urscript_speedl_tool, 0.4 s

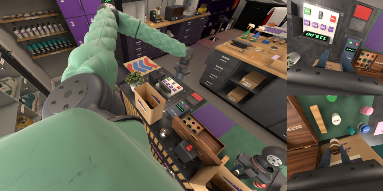R 471 678 37, -28 94 -19, 55 0 -84, 29. L 277 560 641, 0 100 0, 57 0 -82, 40. Base. Head 55 50. Camera 1693, 0 77 64, 100 1 0

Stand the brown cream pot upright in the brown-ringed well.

speedl(in_tool([0.008, -0.198, -0.042, 0.00, 0.00, 0.00]), a=5) # right
rq_move(194) # right
speedl(in_tool([0.003, -0.003, 0.003, 0.00, 0.00, 0.00]), a=5) # left
rq_move(163) # left
set_base([0.000, 0.000, -0.002])
set_head([0.00, 0.00])
